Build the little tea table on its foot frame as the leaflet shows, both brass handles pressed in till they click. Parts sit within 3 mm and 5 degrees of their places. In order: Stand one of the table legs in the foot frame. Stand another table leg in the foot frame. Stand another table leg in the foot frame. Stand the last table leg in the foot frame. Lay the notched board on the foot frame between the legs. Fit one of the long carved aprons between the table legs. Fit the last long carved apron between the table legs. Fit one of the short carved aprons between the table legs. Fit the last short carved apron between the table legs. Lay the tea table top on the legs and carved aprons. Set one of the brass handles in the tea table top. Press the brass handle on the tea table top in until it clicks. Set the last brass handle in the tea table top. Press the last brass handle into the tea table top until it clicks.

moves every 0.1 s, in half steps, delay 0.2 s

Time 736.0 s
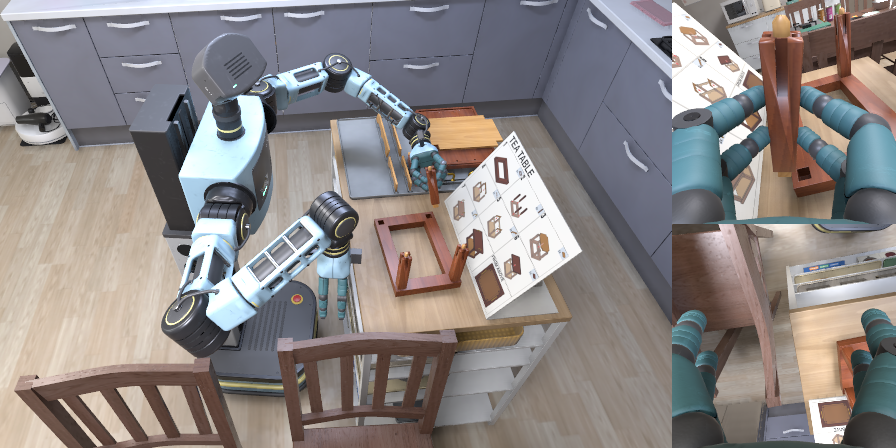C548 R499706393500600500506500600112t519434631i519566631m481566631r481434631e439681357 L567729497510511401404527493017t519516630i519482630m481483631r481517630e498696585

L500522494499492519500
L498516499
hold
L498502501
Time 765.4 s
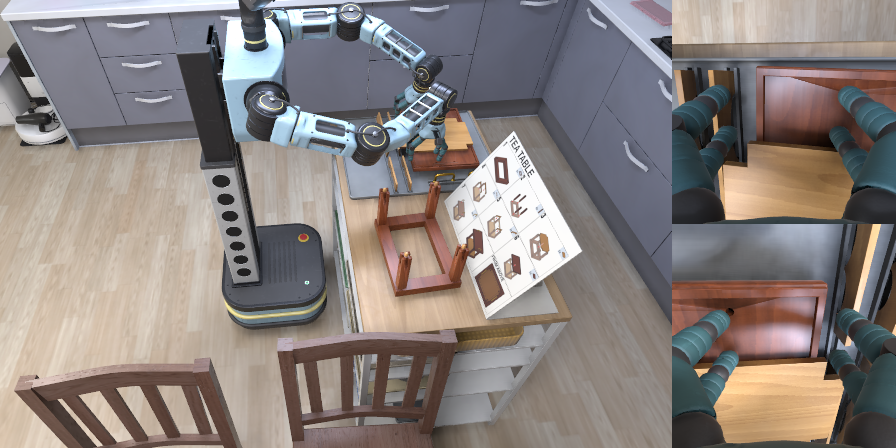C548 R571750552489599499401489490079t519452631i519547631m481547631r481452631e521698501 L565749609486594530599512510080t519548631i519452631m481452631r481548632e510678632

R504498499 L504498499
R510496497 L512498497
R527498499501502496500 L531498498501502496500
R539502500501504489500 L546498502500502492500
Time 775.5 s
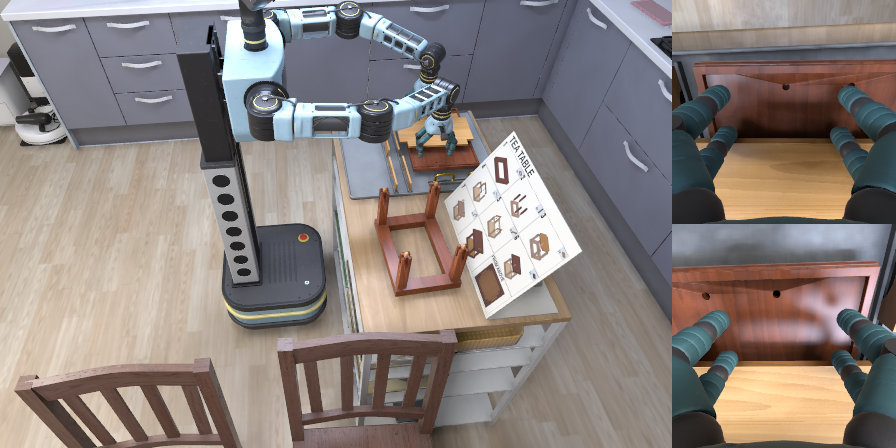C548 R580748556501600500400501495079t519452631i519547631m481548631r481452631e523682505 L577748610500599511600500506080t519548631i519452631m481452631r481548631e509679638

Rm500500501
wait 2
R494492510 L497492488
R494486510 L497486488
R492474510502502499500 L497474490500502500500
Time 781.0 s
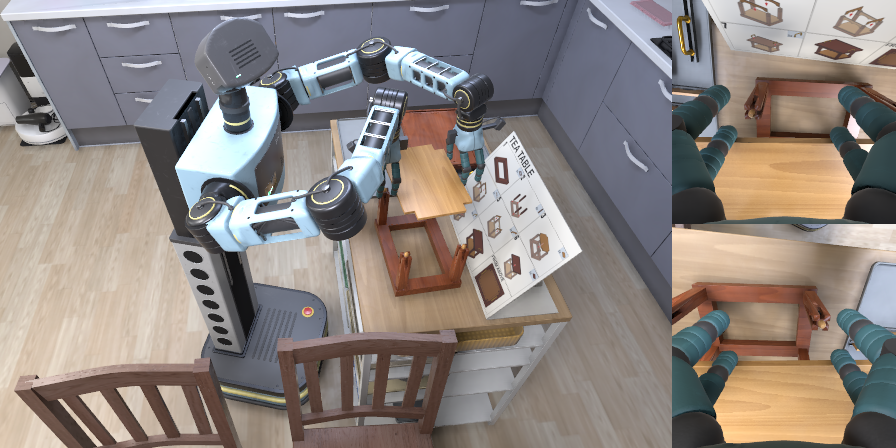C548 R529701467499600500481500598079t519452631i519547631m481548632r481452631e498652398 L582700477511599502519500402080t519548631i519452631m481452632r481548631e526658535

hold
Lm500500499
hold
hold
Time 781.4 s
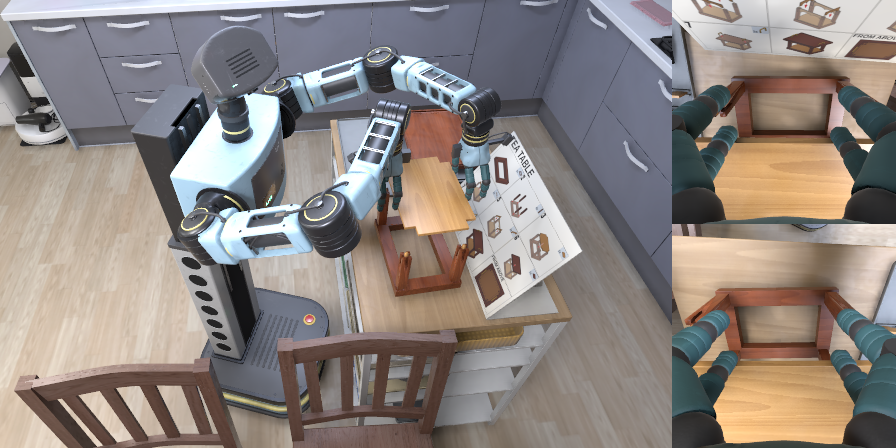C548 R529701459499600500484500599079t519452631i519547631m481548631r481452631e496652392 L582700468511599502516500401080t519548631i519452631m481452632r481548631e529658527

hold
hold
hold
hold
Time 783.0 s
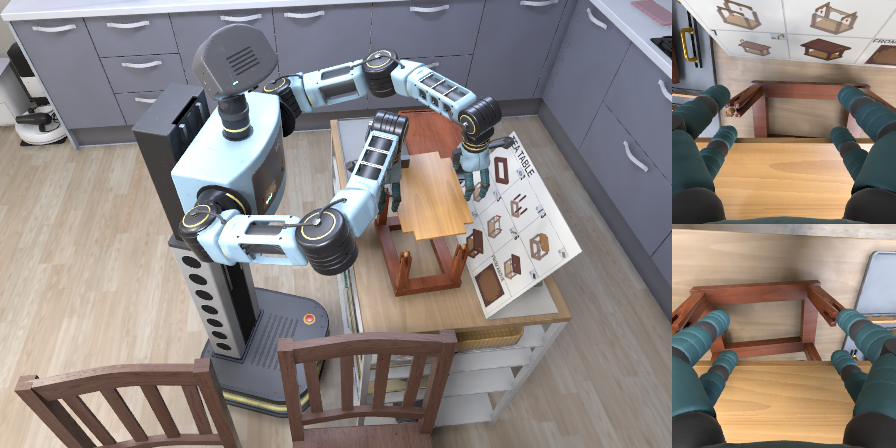C548 R529703460502598518485483597079t519452631i519547631m481548631r481452632e495657382 L582700468513597520516518403080t519548631i519452631m481452631r481548631e528656517

R506526500515502496500 L486522493514500498500m500501499
R508522500r500501499 L487522497
R509514502 L489518499502500501500m500500499
R509506502 L489510499
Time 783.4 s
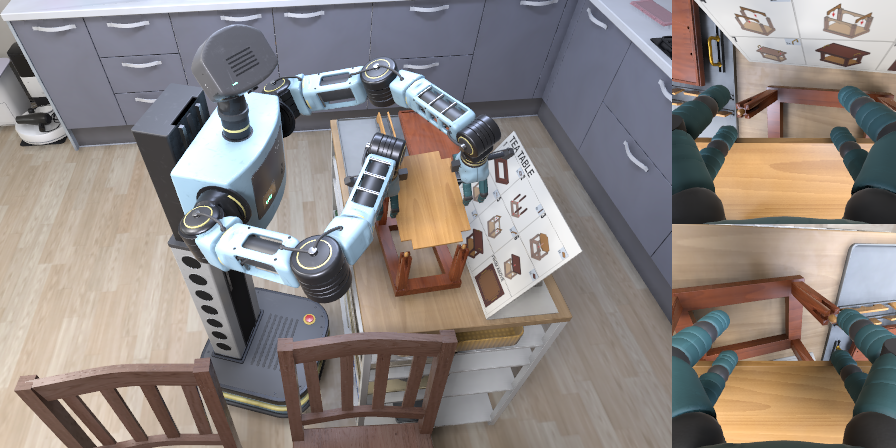C548 R528708460504594533485468593079t519452631i519547631m481548631r481452631e493663374 L582702467516592535515533407080t519548631i519452631m481452631r481548631e527657509

Rm500501501
hold
R508496500501500498500
hold
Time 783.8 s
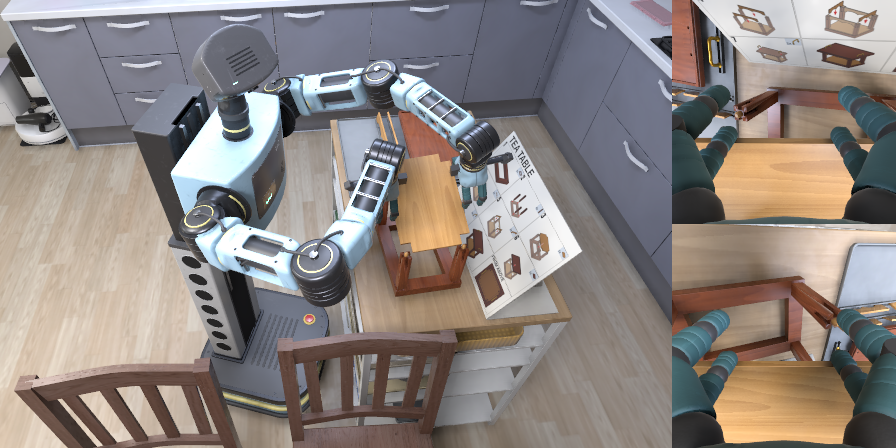C548 R528710460504594534485467593079t519452631i519547631m481548631r481452631e493665373 L582704467516592536515534407080t519548631i519452631m481452631r481548631e527658509

R508494500
Lm500500501
R508496500m500501499r500501500 L487502499
R509498502r500501501 L488504503r500500499
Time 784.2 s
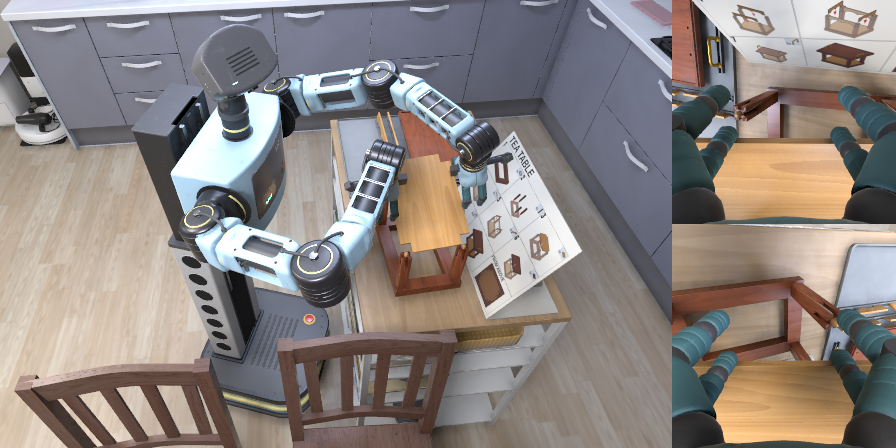C548 R528711460504594535485466593079t519452631i519547631m481548632r481452631e493665373 L582704467516592536515533407080t519548631i519452631m481452631r481548631e527658509

R509504504501500498500 L488510503501498502500r500499500
R509510504 L488516503r500499500
R507514502 L487520499r500500501
R504512499 L485518498
R504510499 L484514496m500500499
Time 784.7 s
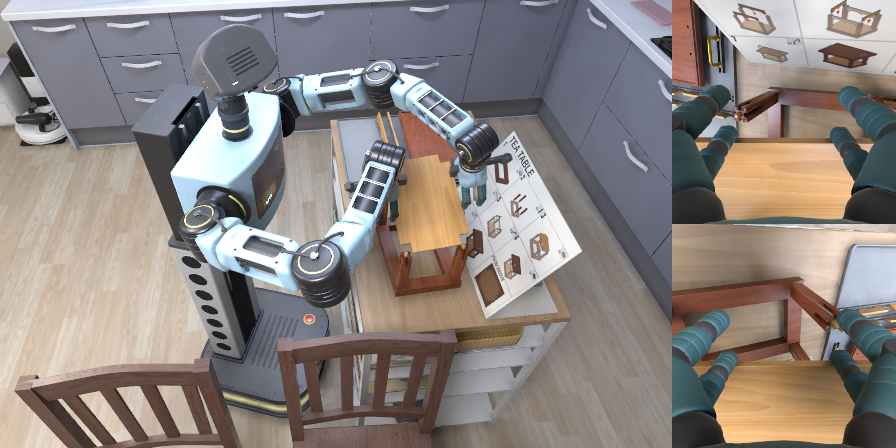C548 R529712461504594535484466593079t519452631i519547631m481548631r481452631e493665373 L582705468516592536516534407080t519548631i519452631m481452632r481548631e528658509

R504508499 L485512498r500500499
R506510500 L487516497
R508516500r500501500 L487522497
R508526500 L489532497
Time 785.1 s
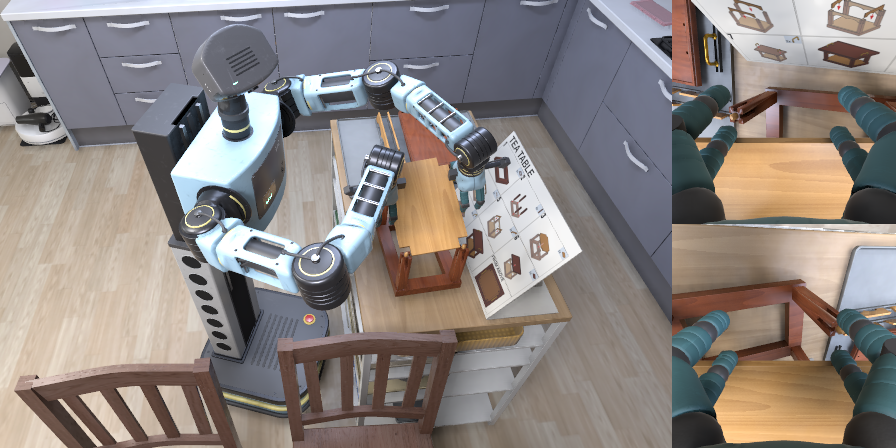C548 R528714461504594535484466593079t519452631i519547631m481548631r481452631e493667372 L582708468515592536516534407080t519548631i519452631m481452631r481548632e528659510

R510538499 L489542499r500501500
R511548501 L491552498
R513552503501504498500 L493558498501502502500m500501500
R513550503 L493556498
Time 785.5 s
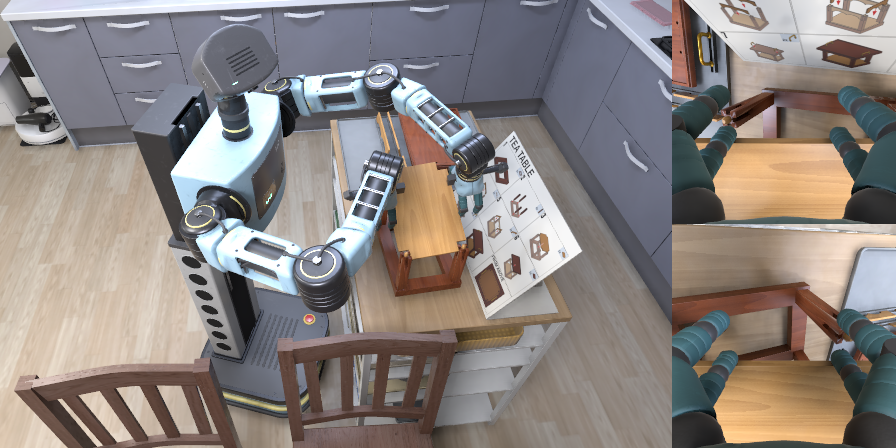C548 R528719461504594535484466593079t519452631i519547631m481548631r481452631e493669372 L582713468515592536516534407080t519548631i519452631m481451631r481548631e529661510

R511544501 L491550496
R510534499r500500499 L489540497
R508528500 L489534497498500501500
R508520498499500498500 L487526499
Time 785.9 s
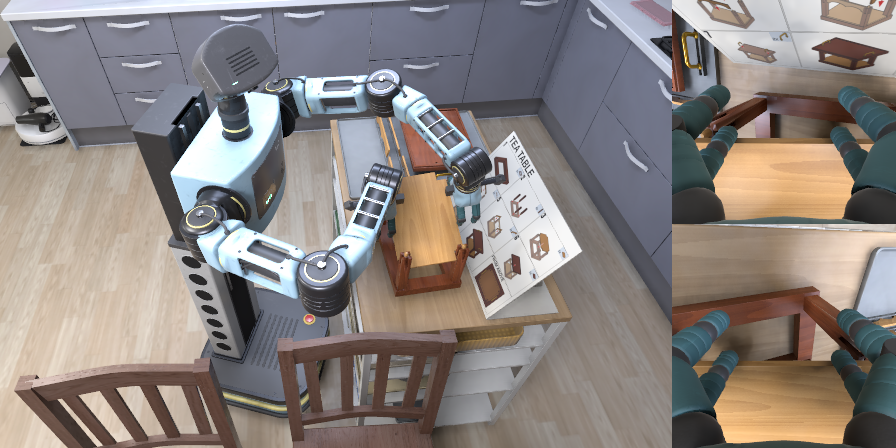C548 R529728461504594535485466593079t519452631i519547631m481548631r481452631e494673372 L582722467515592537515535407080t519548631i519452631m481452631r481548631e530666510

R505514497499498498500 L484520500498498501500
R503510497 L482516501500496500500m500500501
R505508497 L484514500
R506512498 L487516497501498502500
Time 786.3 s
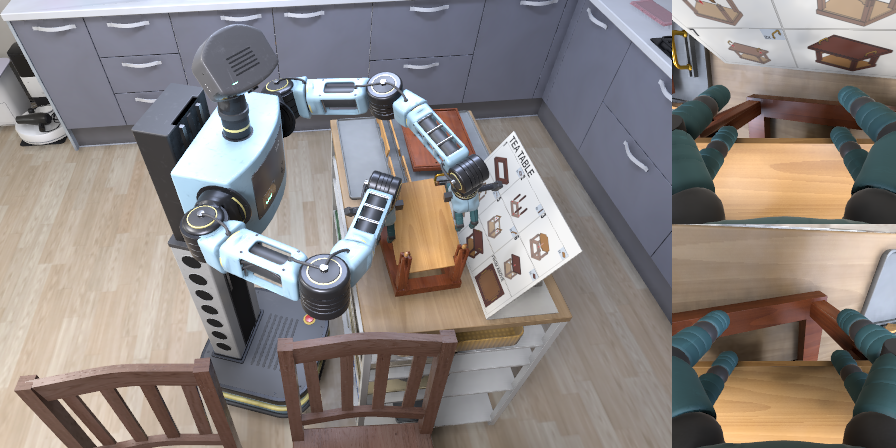C548 R528733461504594535485466593079t519452631i519547631m481548631r481452631e494675372 L582727467516592536515534407080t519548631i519452631m481452631r481548631e530668511

R508518498 L489522497
R508524500495500497500r500500501 L489532497493500504500
R511528501483500498500 L490542503483500505500
R511532503471500501500 L491552506470498506500m500499499
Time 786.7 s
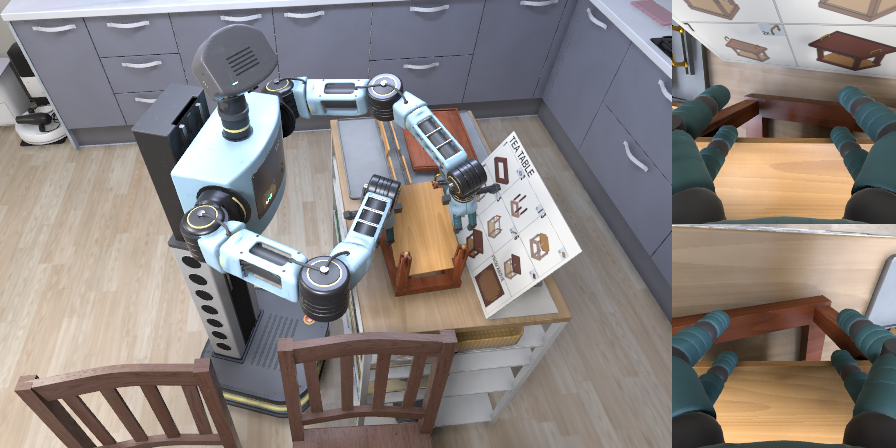C548 R528736460503594535484466593079t519452631i519547631m481548631r481452631e494676372 L581729468515592537517534408080t519548631i519452631m481452632r481548631e530669511

R511536503464500503500 L490562509462498506500
R510538506462500504500 L490568509458498507500
R509542504462500504500 L489570507459498509500
R509542504466500503500 L488566503465500507500
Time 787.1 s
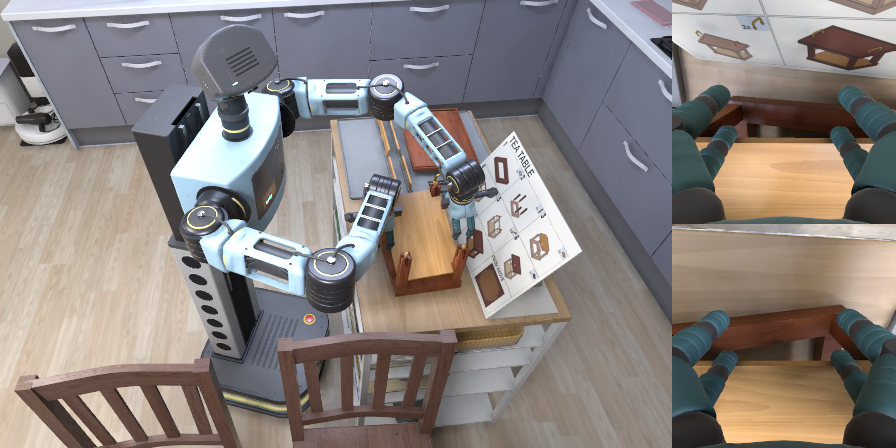C548 R528742460501597523484478596079t519452631i519547631m481548631r481452631e497676379 L582738468513596525517523404080t519548631i519452631m481452631r481548631e531672517

R509540502475500500500 L488558501472500505500
R508534500485500500500 L487548499
R508526500493500498500r500501499 L487536497
R508520500 L488524495497500503500
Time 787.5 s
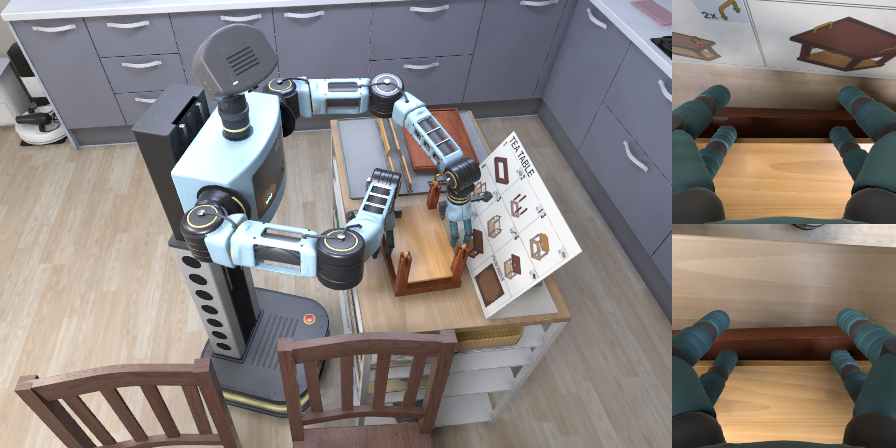C548 R528750460498600503483497599079t519452631i519547631m481548631r481452632e501676390 L582749469510599505517503401080t519548631i519452631m481451631r481548631e532678527

R508512500 L488516495
R508508500 L488510495
Lm500501500
hold
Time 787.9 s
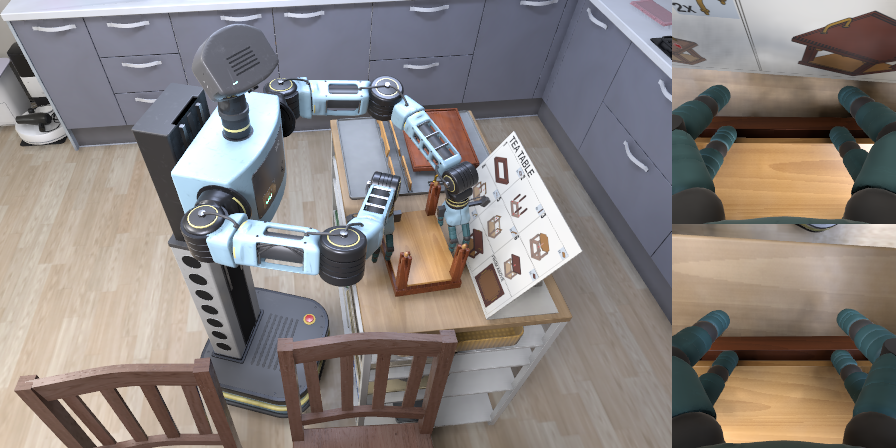C548 R528754460497600499483500599079t519452631i519547631m481548631r481452631e502678392 L582754469509600502517500401080t519548631i519452631m481451631r481548631e532681528

hold
hold
R504496499 L491500496
R499496498 L498500499
R493498498m500500499r500500501 L502500499
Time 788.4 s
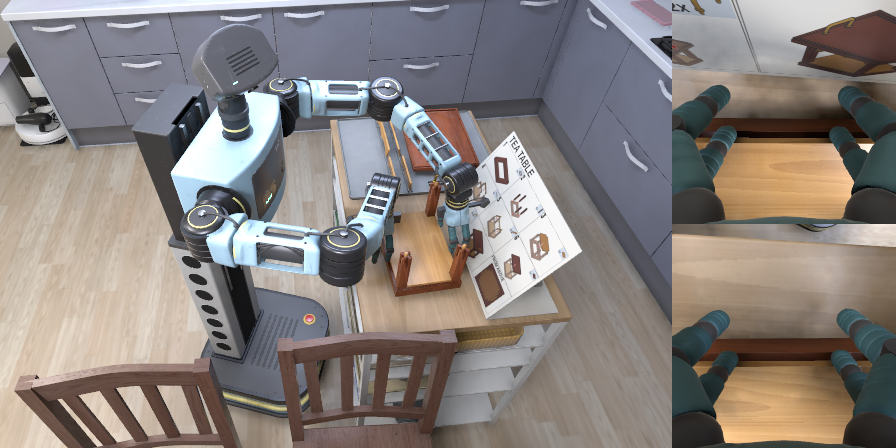C548 R528755460498600500483500599079t519452631i519547631m481548631r481452631e502678392 L582755469509600501517500401080t519548631i519452631m481451631r481548631e532682528

R491498496m500500499 L506502500
Rm500500501 Lr500501500
R493500498m500500501 Lm500501501
hold
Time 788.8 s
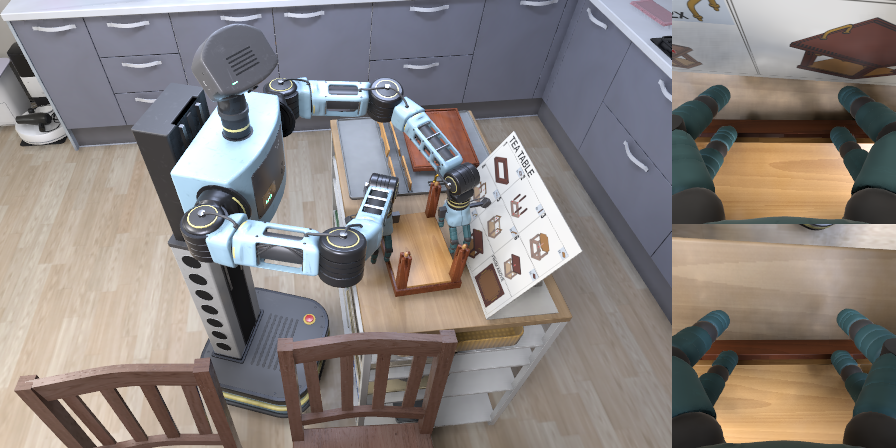C548 R527755460499600500484500599079t519452631i519547631m481548630r481452631e502678392 L583755469508600501516500401080t519548631i519452631m481452631r481548631e532682527

hold
hold
R498490499 L498490499m500499500r500499500
R495480497 L499480498
R492458492 L505456495
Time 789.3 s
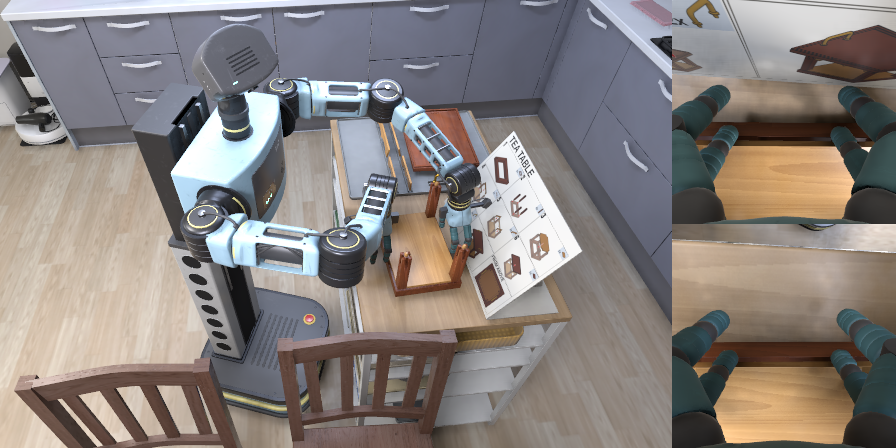C548 R527755460499600500483500599079t519452631i519547631m481548631r481452632e502678391 L583755469508600501517500401080t519548631i519452631m481453632r481549631e532682527

R483434484 L512432491t500495500i500506500m500504499r500494500
R471404468 L524400481t500489500i500512500m500510499r500488500
R459384453 L534378472t500488500i500512500m500511500r500488500
R449368441e461428432 L542362470t500489500i500512500m500512500r500488500
